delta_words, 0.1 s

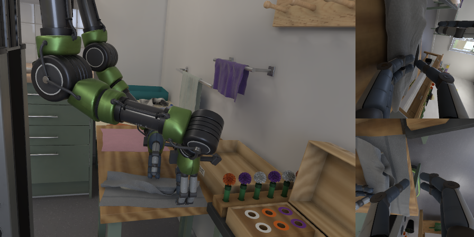R 50 398 657, -3 99 14, 23 14 -96, 21, tips 0 -20 146, 12 19 147, -12 19 147. L -32 409 788, 5 52 -85, 3 -85 -52, 3, tips 0 11 146, 12 -9 147, -12 -9 147. Camera 455, 3 28 96, 99 -10 0

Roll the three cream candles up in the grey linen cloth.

R right 0 open 1t500500500i500500500m500500500 L down 2 near 8 tipaway 0 open 4t500499499i500497500m500494501
